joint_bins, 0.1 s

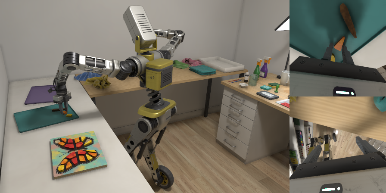R joints -8 110 27 121 -64 95 -142, 320 -338 257, 0 0 -100, 0 -100 0, 110. L joints -49 121 15 99 108 -51 28, 401 414 27, 0 0 -100, 13 -99 0, 29. Torso joints 392. Base. Camera -872 1253 750, 54 -74 -39, -80 -60 1

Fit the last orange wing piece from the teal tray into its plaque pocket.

128 128 128 128 128 128 128 255 128 128 128 128 128 128 128 57 128 128 128 128
